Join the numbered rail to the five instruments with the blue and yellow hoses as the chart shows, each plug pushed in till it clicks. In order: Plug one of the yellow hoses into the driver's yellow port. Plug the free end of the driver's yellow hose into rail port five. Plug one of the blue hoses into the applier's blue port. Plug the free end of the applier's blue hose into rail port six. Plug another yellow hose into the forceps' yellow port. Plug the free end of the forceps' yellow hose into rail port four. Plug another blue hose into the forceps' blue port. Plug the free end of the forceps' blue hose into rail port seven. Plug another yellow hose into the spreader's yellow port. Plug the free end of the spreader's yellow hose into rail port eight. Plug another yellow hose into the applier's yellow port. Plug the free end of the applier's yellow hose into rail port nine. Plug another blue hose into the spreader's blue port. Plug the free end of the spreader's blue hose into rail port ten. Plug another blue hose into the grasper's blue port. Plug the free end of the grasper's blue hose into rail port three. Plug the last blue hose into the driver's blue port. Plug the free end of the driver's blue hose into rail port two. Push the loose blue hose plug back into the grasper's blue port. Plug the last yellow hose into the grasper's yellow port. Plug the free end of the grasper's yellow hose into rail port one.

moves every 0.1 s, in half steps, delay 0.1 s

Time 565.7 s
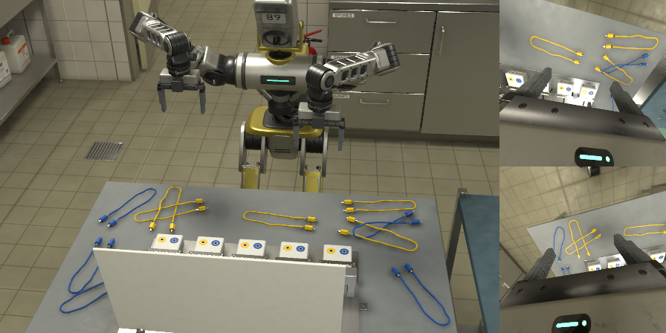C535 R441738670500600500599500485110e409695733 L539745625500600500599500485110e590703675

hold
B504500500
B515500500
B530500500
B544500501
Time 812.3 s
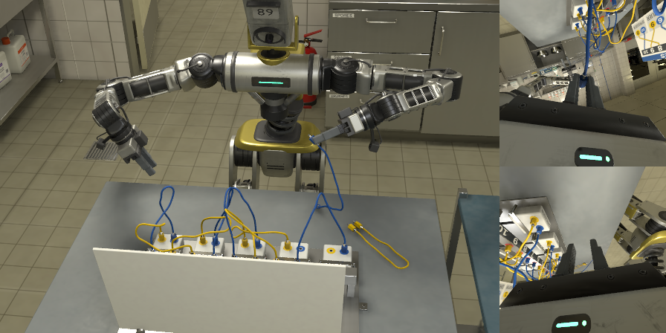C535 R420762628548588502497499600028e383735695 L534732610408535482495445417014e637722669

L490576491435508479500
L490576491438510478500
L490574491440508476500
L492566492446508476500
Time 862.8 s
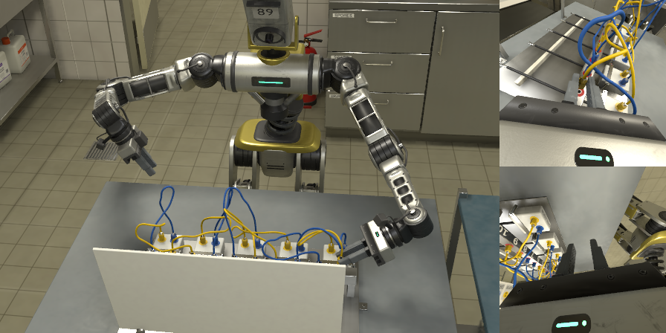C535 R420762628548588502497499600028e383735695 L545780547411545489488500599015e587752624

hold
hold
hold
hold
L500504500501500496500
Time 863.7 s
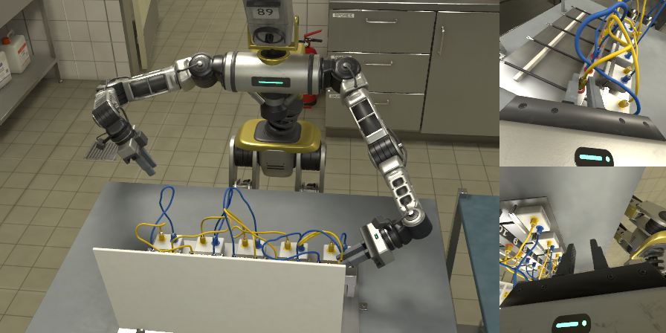C535 R420762628548588502497499600028e383735695 L546783547413548490488499599015e587752624

L500510500
L500512500
L500516500
L502518501
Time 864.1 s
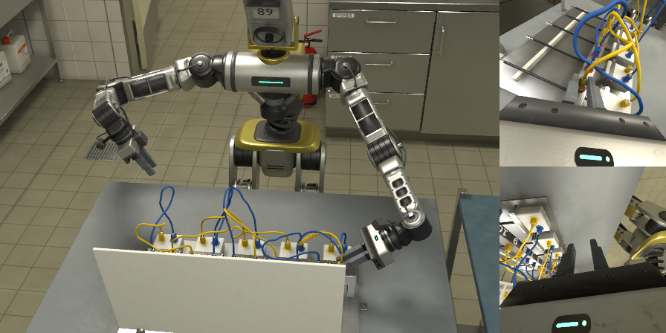C535 R420762628548588502497499600028e383735695 L546784547413547490488499599015e586751624

L502520501
L502524499
L502528499
L502530499
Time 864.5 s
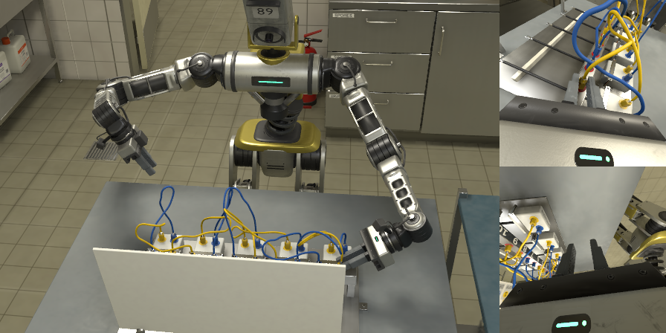C535 R420762629548588502497500600028e383735695 L546784547412546490488500599015e585750623

L502534499502498494500
L502530499
L504536499
L504540499
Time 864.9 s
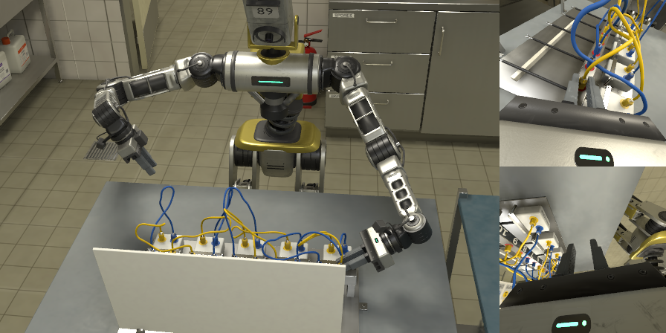C535 R420762629548588502497500600028e383735695 L546785547412546489488500599015e585750623

L501504496503500497500
hold
L501504498
hold
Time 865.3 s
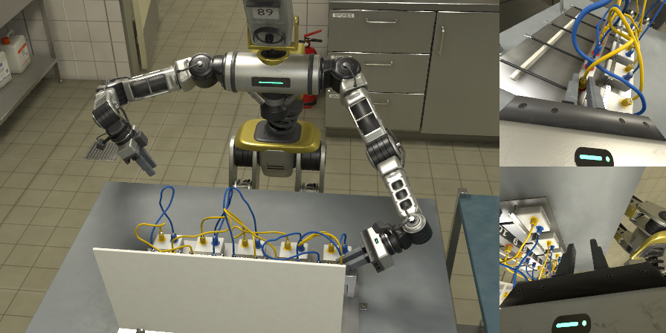C535 R420762628548588502497499600028e383735695 L546785547412547491489499599015e585750623

hold
hold
L502510499501498496500
L502512499
hold
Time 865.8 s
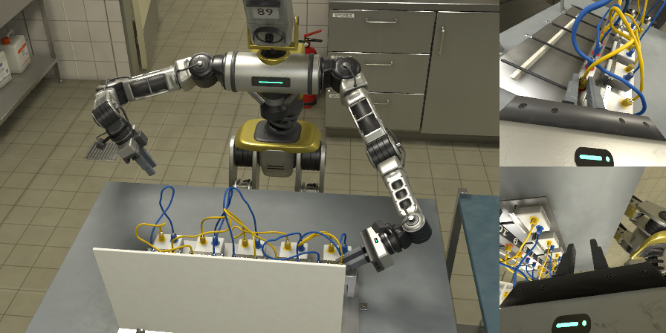C535 R420762628548588502497499600028e383735695 L546786547412547490488499599015e585751623

L502514499
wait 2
L502508499
L502506499501498496513
L502504499
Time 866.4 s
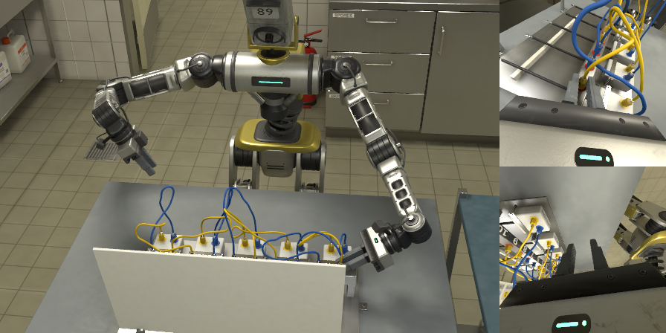C535 R420763628548588502497499600028e383735695 L546786547413548490488499599027e586752624

hold
hold
L502500501
L510496503
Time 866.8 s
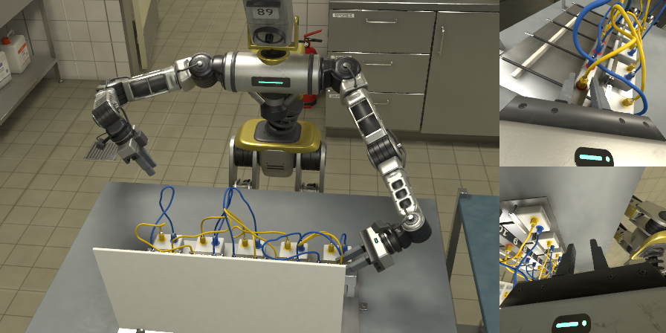C535 R420762628548588502497499600028e383735695 L546786547413548489487499599028e586752624

L522488504
L540472504
L554458506
L564444508
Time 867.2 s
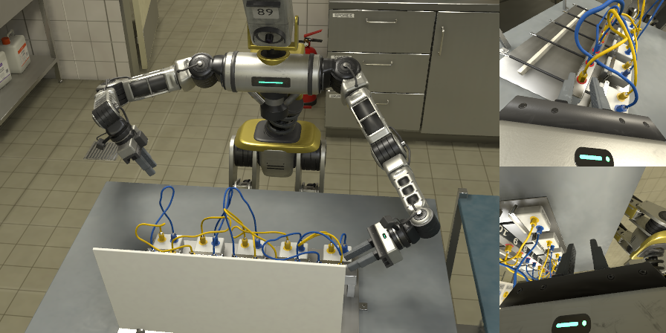C535 R420762628548588502497499600028e383735695 L554780548413549489487499599028e591750625

L568434507
L568426507
L563426510502500501500
L556436515509496498500
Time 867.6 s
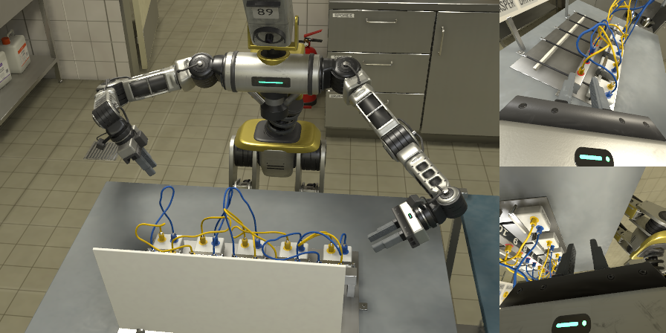C535 R420762628548588502497499600028e383735695 L569765550413548489487499599028e598741625

L545450518519490497500
L528470526534484496500
L514486535545478495500
L505498538553474493500
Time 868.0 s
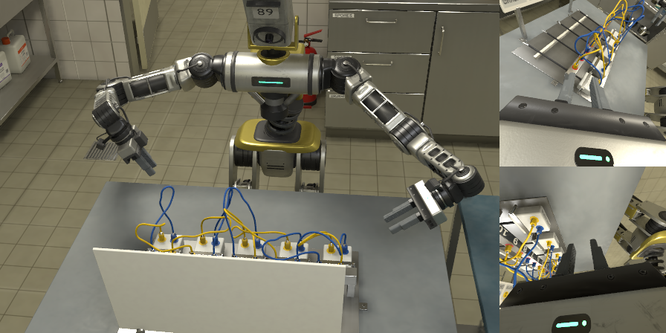C535 R420762628548588502497499600028e383735695 L576757555416554491475476594028e605741629

L500504541558470490500
L500506541560466491500
L500506541558464490500e519520523
L500506541557464488500e523510524
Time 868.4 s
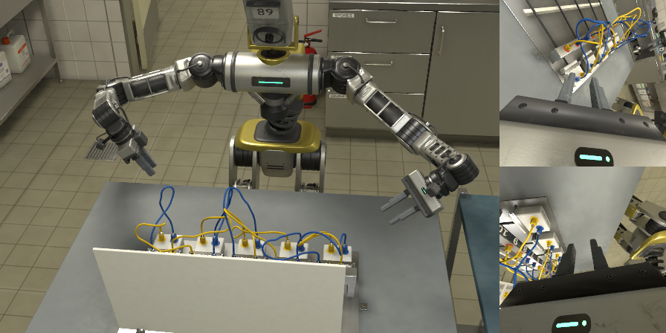C535 R420762628548588502497499600028e383735695 L576758563421561496454446570028e609744633

L497504543557462488500e532498527
L499504543555460487500
L500504541553460487500
L500506541553458485500
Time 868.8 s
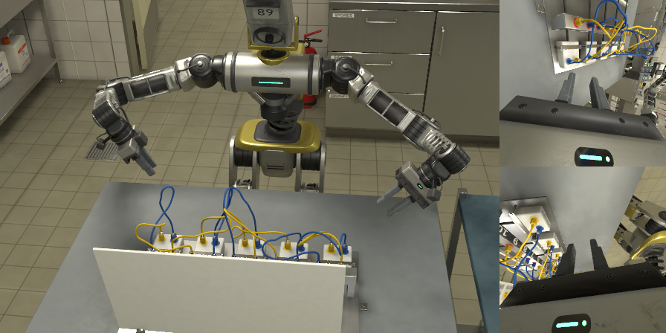C535 R420762628548588502497499600028e383735695 L576759574429571502431430521028e617745640

L500506541552456484500
L499504543550456484500
L500504541548454483500
L500504541546452483500
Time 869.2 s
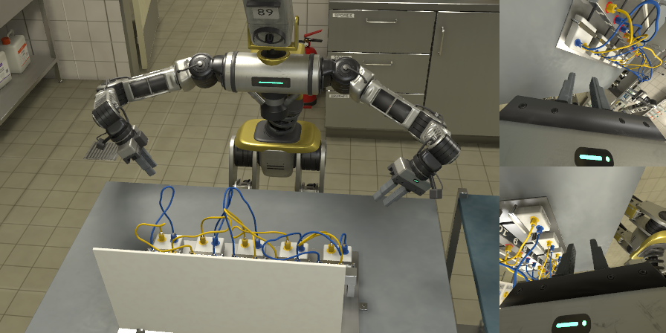C535 R420762628548588502497499600028e383735695 L576760582436577507424439476028e620744644

L500504541546452481500
L500504541544452480500
L500504541542450480500
L499504543540448479500
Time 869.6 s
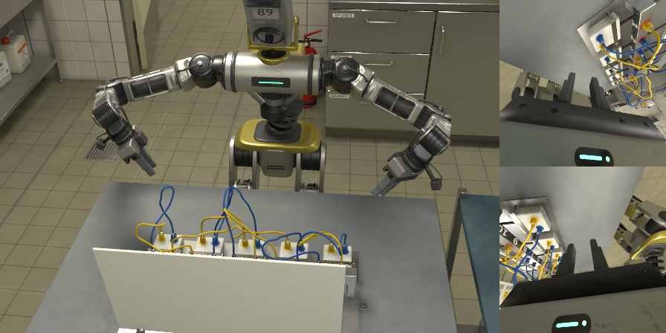C535 R420762628548588502497499600028e383735695 L576761592446583512438470428028e626741650

L499504543538450479500
L500504541532458481500
L500504539524468486500
L498502532515478491500
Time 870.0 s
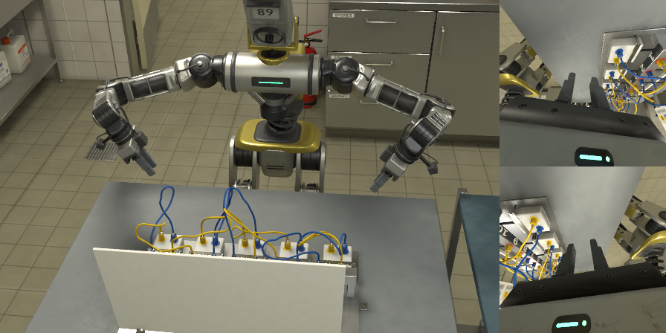C535 R420762628548588502497499600028e383735695 L576762601453587515460495409028e629739654

L498500522507488496500
L499500512504496499500
hold
hold
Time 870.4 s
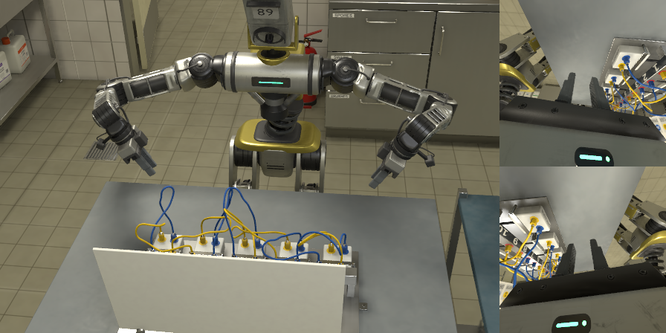C535 R420762628548588502497499600028e383735695 L575762605454587517468501405028e631736657

hold
hold
hold
hold
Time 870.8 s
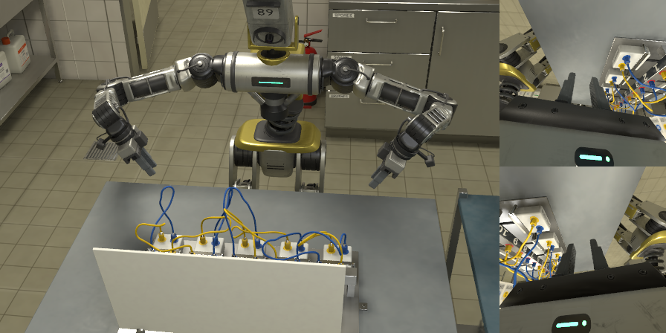C535 R420762628548588502497499600028e383735695 L575762605454587517467501405028e631737657

hold
hold
hold
hold
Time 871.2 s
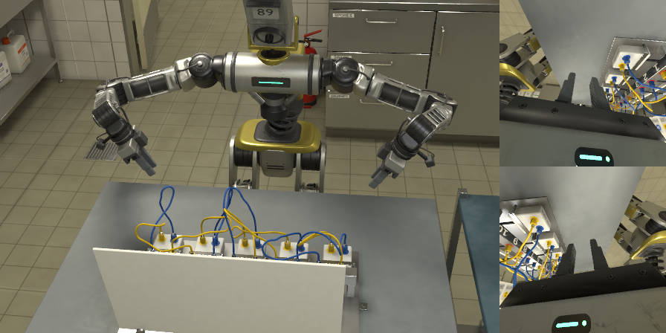C535 R420762628548588502497499600028e383735695 L575762605454587517467501405028e631737657

done
